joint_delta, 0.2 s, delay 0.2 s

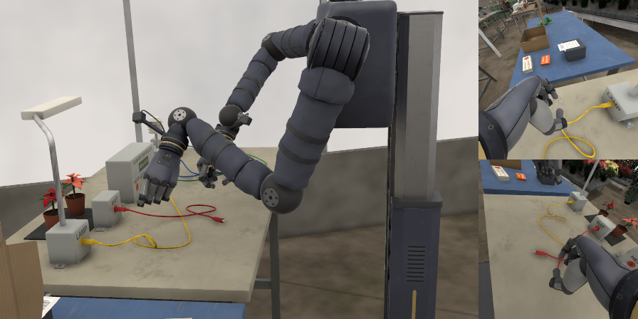R joints 80 59 -123 115 67 -15 27, 392 -149 73, -23 24 -94, 73 69 0, 13, tips 17 27 107, 17 67 108, 6 44 74, -10 40 66, -21 39 59. L joints 18 -7 -27 99 -47 -115 112, 517 152 134, 43 5 -90, 13 -99 0, 13, tips 17 -28 106, 17 -67 108, 7 -44 74, -10 -40 66, -21 -40 59. Torso joints 777. Base. Camera 95 1329 571, 15 -95 -27, -99 -14 -4

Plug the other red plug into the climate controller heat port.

R475381516381886484066499t500499499i500500500m500500500r500500500l501500500 L499500499500500500501499t500500500i500499500m500500500r500500500l499500499 B500500500
